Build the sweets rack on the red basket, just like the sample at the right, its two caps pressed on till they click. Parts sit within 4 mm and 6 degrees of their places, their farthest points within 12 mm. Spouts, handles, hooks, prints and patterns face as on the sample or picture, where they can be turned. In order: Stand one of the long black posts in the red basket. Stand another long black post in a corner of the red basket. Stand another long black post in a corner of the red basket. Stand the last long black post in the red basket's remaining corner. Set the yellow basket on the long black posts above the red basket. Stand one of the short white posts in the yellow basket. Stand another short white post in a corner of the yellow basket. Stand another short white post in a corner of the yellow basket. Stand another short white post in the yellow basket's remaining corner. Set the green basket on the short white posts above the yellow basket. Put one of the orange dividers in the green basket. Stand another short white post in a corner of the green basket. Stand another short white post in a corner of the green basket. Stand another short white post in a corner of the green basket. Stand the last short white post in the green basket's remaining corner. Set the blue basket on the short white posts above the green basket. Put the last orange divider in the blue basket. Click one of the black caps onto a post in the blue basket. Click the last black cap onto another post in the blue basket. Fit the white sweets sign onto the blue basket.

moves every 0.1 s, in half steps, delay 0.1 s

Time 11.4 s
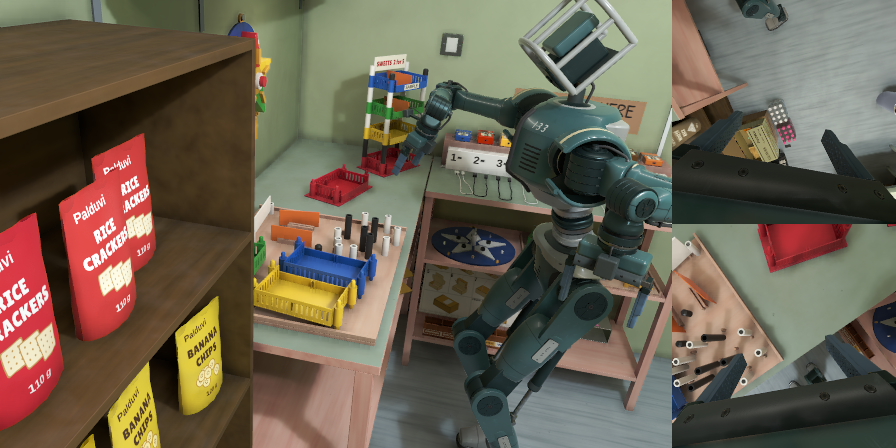C525 R560640661469592523559500581110e597596720 L625636467500600500577500436110e696594490

Re495492493
hold
hold
hold
hold
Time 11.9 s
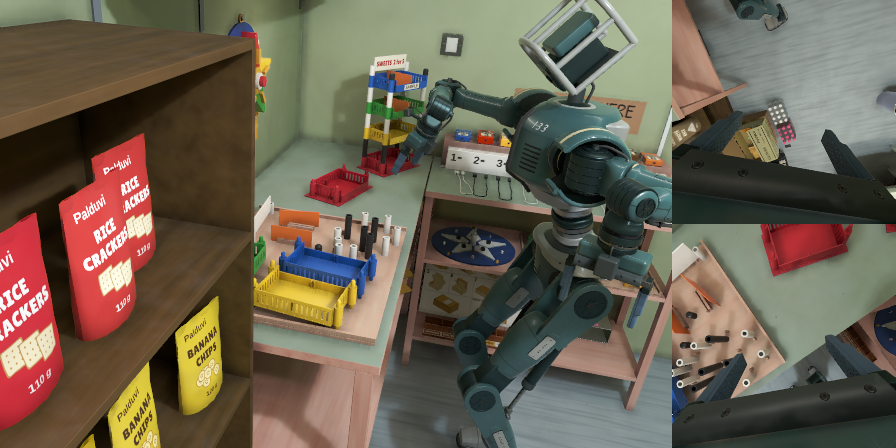C525 R559639660467591524559500581110e596594719 L625636467500600500577500436110e696594490

hold
B503503498
B507508496
B512514493
B516519491
B520524488
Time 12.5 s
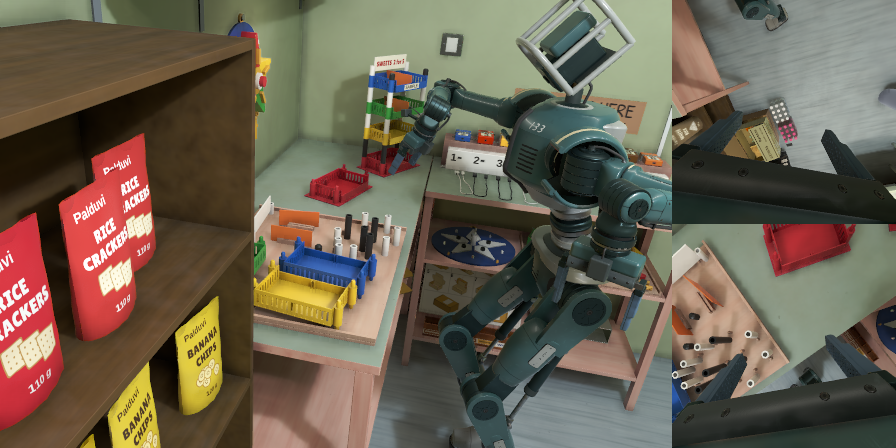C525 R556639657468591524560500580110e594594716 L618636463500600499576500434110e689594484

B523528486
R498500498 B526531485
B528533484
B530536482
B531537481
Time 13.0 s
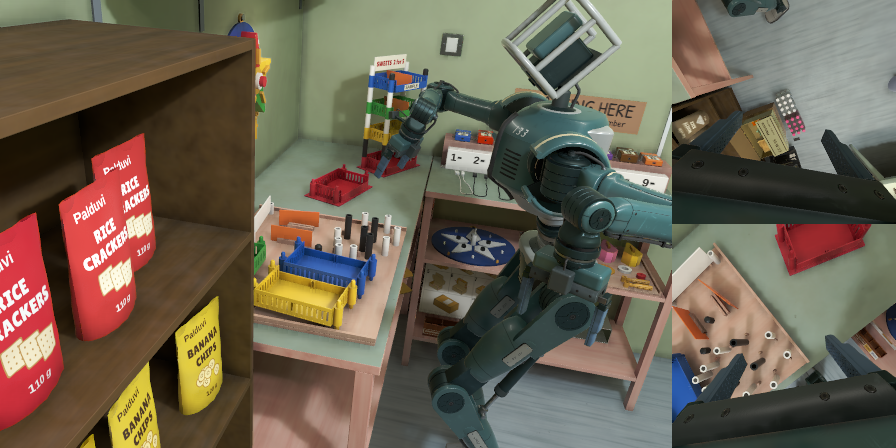C525 R544639647469591526565500576110e585594704 L595636450500600499572500430110e667594467

B532537481
B532537481
B531536482
B529535483
B527532484
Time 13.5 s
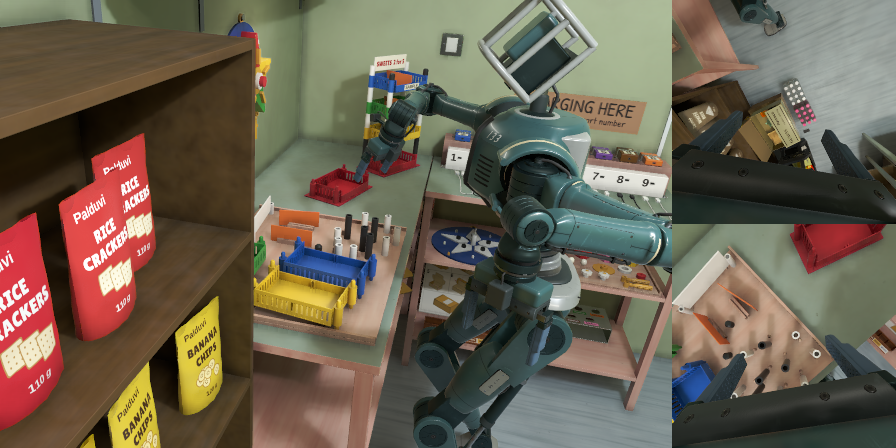C525 R529639636471591528570500572110e575594690 L567636436500600500567500426110e641594449

B524528486
B521525488
B517520490
B513515492
B509510495
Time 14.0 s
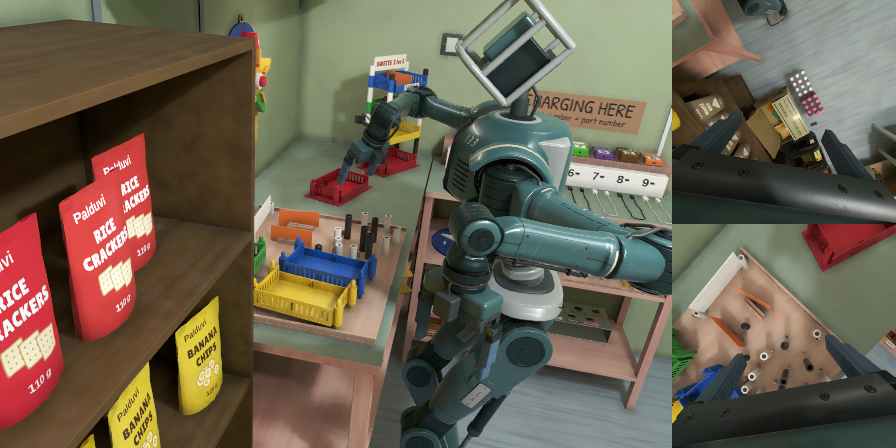C525 R520639630472591530573500569110e568594683 L550636429500600500564500423110e625594439

B504505497
hold
hold
hold
hold
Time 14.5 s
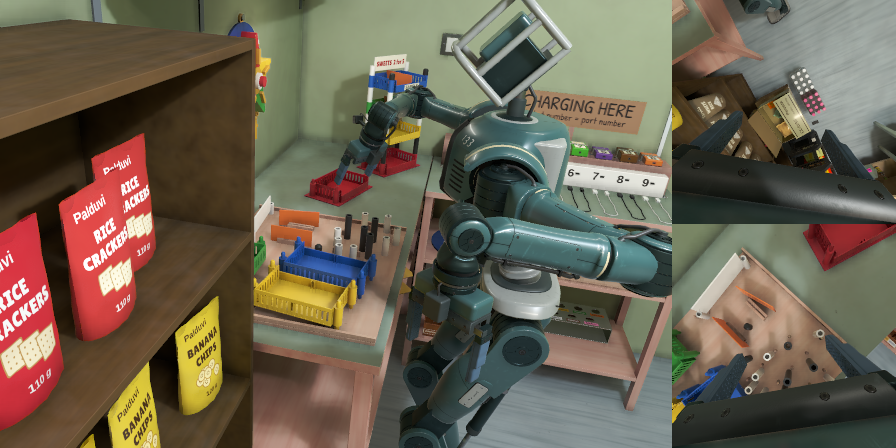C525 R519639630472591530573500568110e567594681 L547636428500600499563500422110e621594437

R498506500502500502460
R498518502503500504460
R497550507508500509460
R496578509510500512460
R495580507510500510460
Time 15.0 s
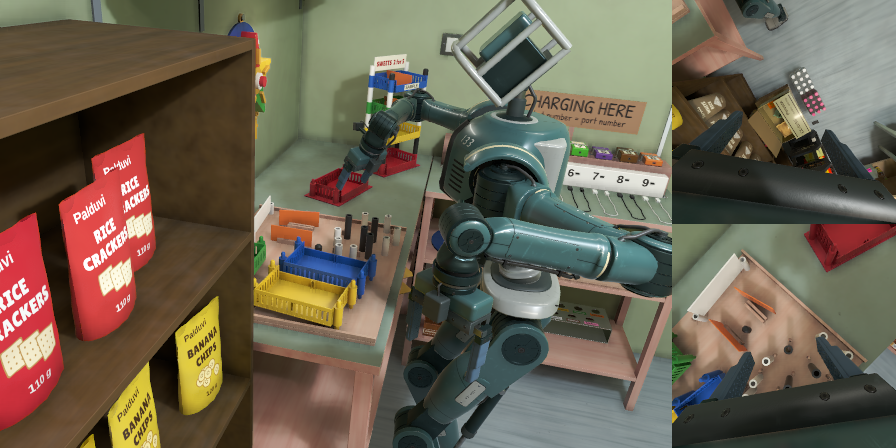C525 R518646631468589533573500568082e567596681 L547636428500600500563500422110e621594437

R496566503507500507460
R498548502503500504465
R500534500
R500516500
hold
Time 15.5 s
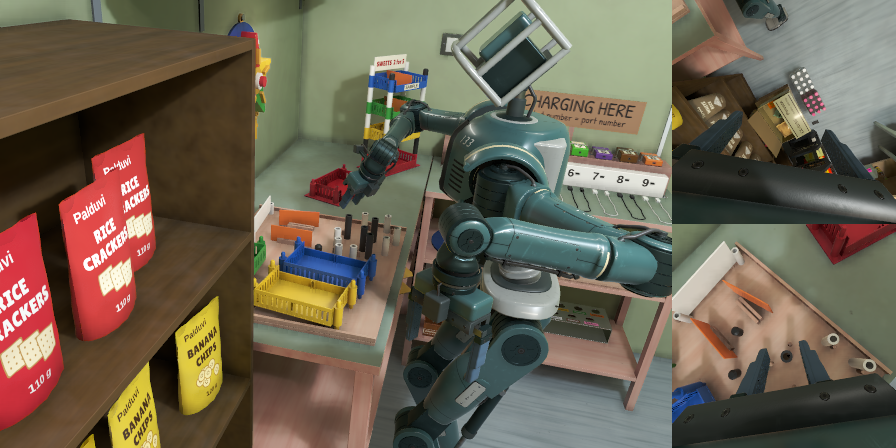C525 R518660632465586537573501568037e566605680 L547636428500600500563500422110e621594437

R500500500
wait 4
R500514500502500502500
R500530500
R500540498502502502500e493514493
R500542500502502500500
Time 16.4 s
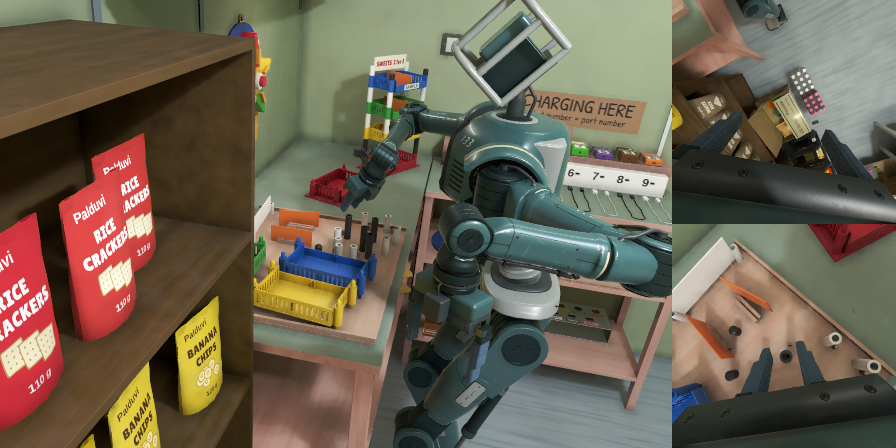C525 R518664632464585538573501568034e565607679 L547636428500600500563500422110e621594437

R500538500502500500500
R500532500
R498524500
R500518500
R498510500
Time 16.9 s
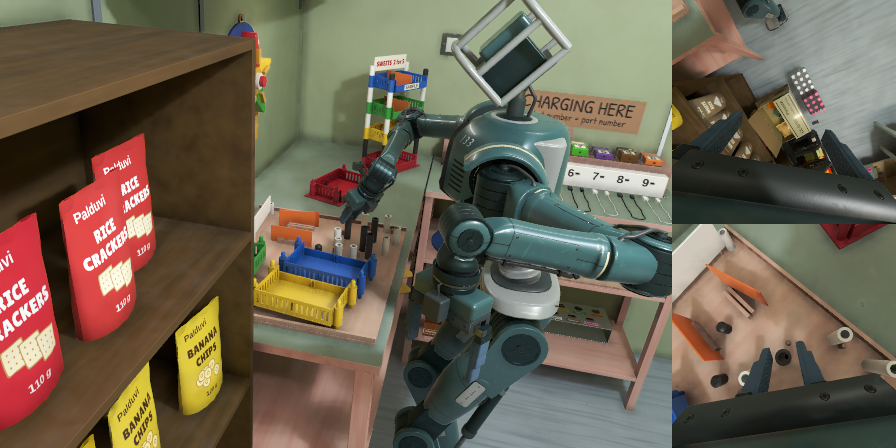C525 R517673632465585539574500567034e565611678 L547636428500600500563500422110e621594437

hold
R500500500
R502500500500500500473
hold
R500500500
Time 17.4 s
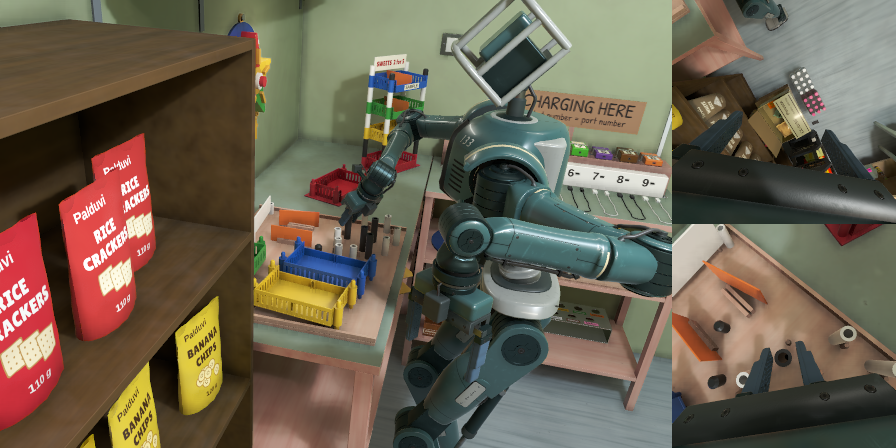C525 R517674631464585539574500568024e565611678 L547636428500600500563500422110e621594437

hold
hold
hold
R500480502
R499460508
R501450538500502500500
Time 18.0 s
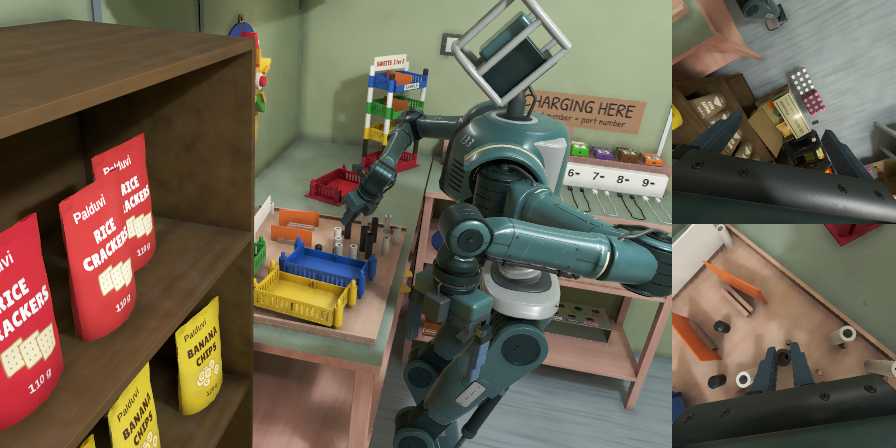C525 R517671632464585539574500568019e565609679 L547636428500600500563500422110e621594437

R501456573500504500500
R502468597500506500500e578462549
R501480606500506500500
R502486608500508500500
R502490609500508500500
